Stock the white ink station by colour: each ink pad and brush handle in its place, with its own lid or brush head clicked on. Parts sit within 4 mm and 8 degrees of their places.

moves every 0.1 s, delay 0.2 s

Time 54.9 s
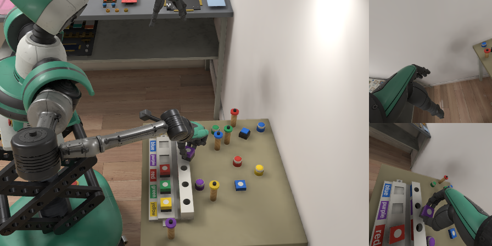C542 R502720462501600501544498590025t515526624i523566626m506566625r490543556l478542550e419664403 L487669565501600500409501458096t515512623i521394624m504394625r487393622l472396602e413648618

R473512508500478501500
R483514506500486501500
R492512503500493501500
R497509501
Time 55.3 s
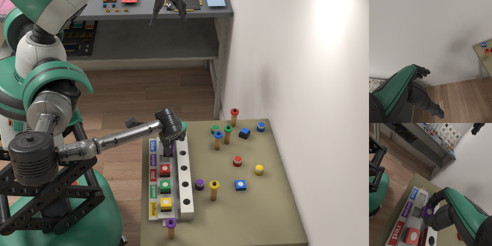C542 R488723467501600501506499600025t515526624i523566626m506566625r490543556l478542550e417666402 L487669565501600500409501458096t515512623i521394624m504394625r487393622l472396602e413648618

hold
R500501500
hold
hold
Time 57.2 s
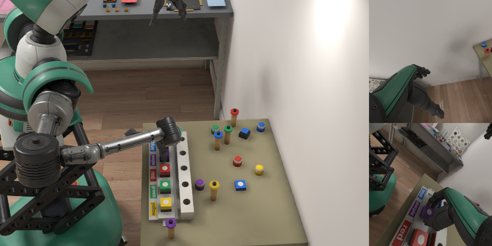C542 R486730467500600502496498600028t515524625i523567626m506568625r490543556l478542550e419667402 L487669565501600500409501458096t515512623i521394624m504394625r487393622l472396602e413648618

R500492500t500495500i500506500m500505500r500499502l500499501
R502487499t500491500i500511500m500510500l501497503
R510486495r500499505l501499504
R519489491l501499506
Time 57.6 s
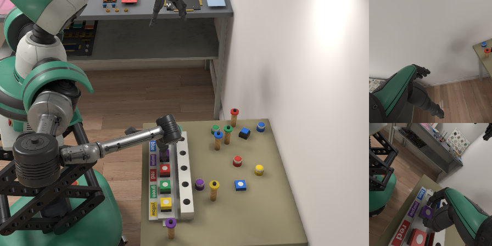C542 R486727467500600502496498600036t514521625i523571626m506571625r490542556l478541551e419667402 L487669565501600500409501458096t515512623i521394624m504394625r487393622l472396602e413648618

R532494486500499500500r500499506l501499505
R541498481r500499505l500500503
R545501479r500498503l500500502
R546502479r500500502l500500502
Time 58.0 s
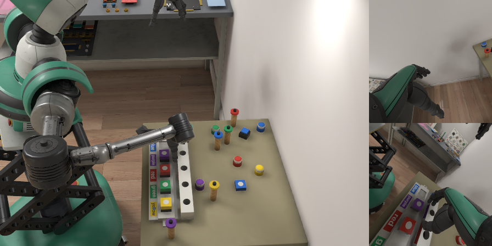C542 R496723463500600502495498600050t514514625i523579626m506579625r490541563l479539557e424669402 L487669565501600500409501458096t515512623i521394624m504394625r487393622l472396602e413648618

R546502479499499499500
R546503479r500500501
R547504478t501501500
R547505478
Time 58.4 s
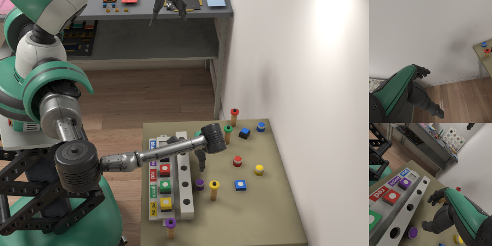C542 R516724454500600502494498600050t514514625i523579626m506579625r490540565l478539559e439676406 L487669565501600500409501458096t515512623i521394624m504394625r487393622l472396602e413648618

R545507480
R541509482499499499500
R531511486
R520511491
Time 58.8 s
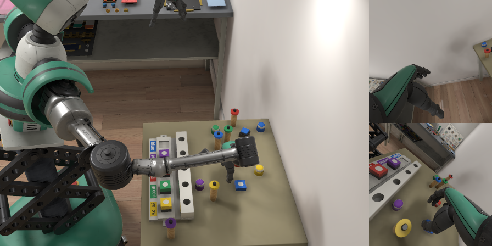C542 R535727445500600503494497600049t515515625i523579626m506579625r490540566l478539560e456686415 L487669565501600500409501458096t515512623i521394624m504394625r487393622l472396602e413648618

R510508495
R503506498
hold
hold
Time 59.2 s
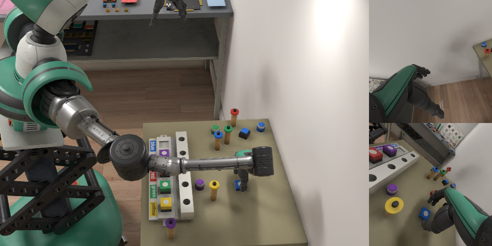C542 R542731442500600503493497600049t515515625i523579626m506579625r490540566l478539560e466690424 L487669565501600500409501458096t515512623i521394624m504394625r487393622l472396602e413648618

hold
R500507500499500500500t500505500i500495500m500495500
R501513500
R501513500t500505500i500494500m500495500
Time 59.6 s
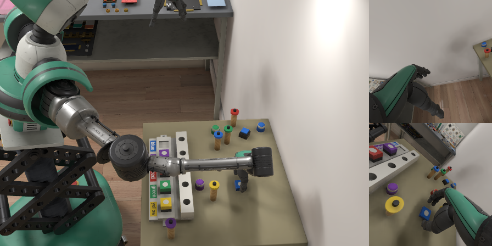C542 R542732442500600502493498600049t515515625i523579626m506579625r490540566l478539560e466690424 L487669565501600500409501458096t515512623i521394624m504394625r487393622l472396602e413648618

R500508500t500505500i500494500m500495500
Rt500505500i500494500m500495500
R500502500t500505500i500494500m500495500
Rt500506500i500494500m500495500
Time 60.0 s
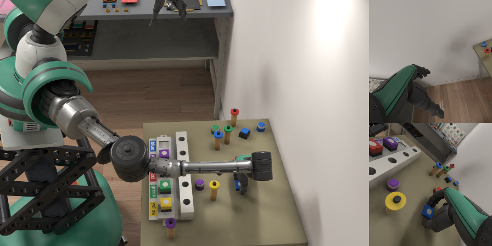C542 R543736442500600501493499600038t515520625i523572626m506573625r490540566l478539560e466691425 L487669565501600500409501458096t515512623i521394624m504394625r487393622l472396602e413648618

Rt500507500i500494500m500495500
Rt500508499i500494500m500495500
Rt500503499i500498500m500495500
R500499501t500509498i500496499m500498499
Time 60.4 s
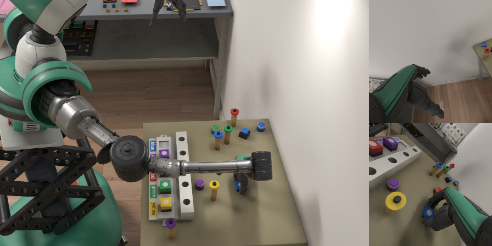C542 R543736442500600501493499600028t515522625i524565626m506566626r490540566l478539560e466691425 L487669565501600500409501458096t515512623i521394624m504394625r487393622l472396602e413648618

R500494502500501500500t501515497i499494498m500496498r500500498l501500498
R502485510500504500500t501520495i499492497m499494497r500500497
R504479520500507500500t502518496r500500497l501500497e497492496
R506479534500511500500r500500497
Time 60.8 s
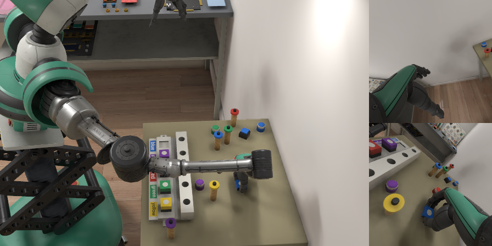C542 R543735443500600501495499600026t515524625i524564626m507565626r490540565l479539559e466691425 L487669565501600500409501457096t515512623i521394624m504394625r487393622l472396602e413648618

R508484545500515500500m500493497r500500497l501500497
R509491551501517500500r500500497
R509496553501517500500
R509498553501517499500r500500497l500500498
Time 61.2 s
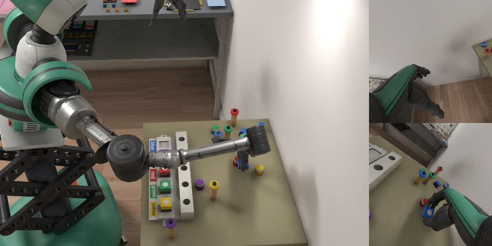C542 R546727459500600500513500599025t515524625i524564626m506565625r490540561l479539555e465689423 L487669565501600500409501457096t515512623i521394624m504394625r487393622l472396602e413648618

R510500553500518499500
R510501552500517499500
R509501549500516499500r499501499l500501498
R507501540501513499500e509500511
